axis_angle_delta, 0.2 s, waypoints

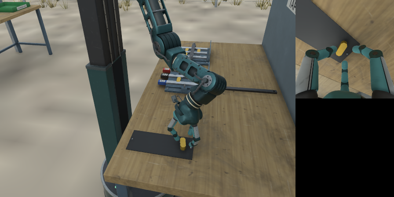R 361 -324 44, 1 0 -100, 97 26 0, 48, tips 0 -33 152, 28 16 152, -28 16 153. Base. Camera 457 -950 651, -30 77 -56, 94 33 -4

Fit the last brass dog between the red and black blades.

position: -0.1 -0.1 -0.6; rotation: -0.17 0.98 0.01 0.5; gripper: 4.8; thumb: 0.0 -0.1 0.0; index: 0.0 0.0 0.0; middle: 0.0 0.0 0.0
base: 0.0 0.0 0.0
